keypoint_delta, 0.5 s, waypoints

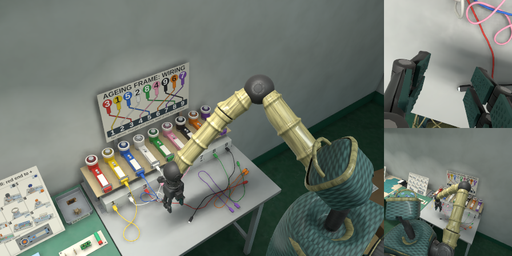R -57 1339 920, -1 100 0, 77 1 63, 55. Camera 1464, 1 68 73, 100 -2 0

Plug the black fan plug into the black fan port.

R558509505478501561529500443
